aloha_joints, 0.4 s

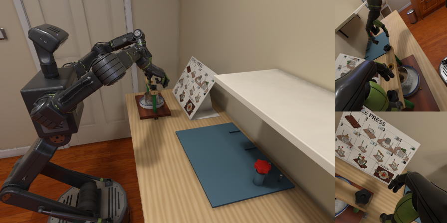R joints 126 18 -106 95 89 -67 84, 512 20 219, 1 16 -99, 100 -2 0, 57, tips 14 10 124, 24 83 125, 6 83 125, -10 39 63, -21 39 56. L joints 112 59 -91 75 133 -91 -54, 474 306 229, -5 -7 -100, -20 98 -6, 57, tips 16 -11 124, 24 -82 125, 6 -83 125, -10 -40 64, -21 -39 58. Torso joints 351. Base. Camera 330 -971 637, 20 84 -50, 97 -24 -1
[1.958, 1.035, -1.595, 1.309, 2.319, -1.583, -0.937, 0.59, 0.016, -0.011, 0.124, 0.024, -0.082, 0.125, 0.006, -0.083, 0.125, -0.010, -0.040, 0.064, -0.021, -0.039, 0.058, 2.205, 0.308, -1.849, 1.658, 1.548, -1.174, 1.460, 0.60, 0.014, 0.010, 0.124, 0.024, 0.083, 0.125, 0.006, 0.083, 0.125, -0.010, 0.039, 0.063, -0.021, 0.039, 0.056, 0.351, 0.000, 0.000, 0.000]

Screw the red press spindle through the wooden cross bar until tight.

[1.975, 1.197, -1.603, 1.500, 2.354, -1.431, -0.641, 0.59, 0.016, -0.010, 0.124, 0.024, -0.082, 0.125, 0.007, -0.082, 0.125, -0.010, -0.040, 0.066, -0.021, -0.039, 0.060, 2.158, 0.715, -1.890, 1.857, 1.444, -0.972, 1.487, 0.59, 0.014, 0.010, 0.124, 0.024, 0.083, 0.125, 0.006, 0.083, 0.125, -0.010, 0.039, 0.066, -0.021, 0.039, 0.059, 0.351, 0.000, 0.000, 0.000]
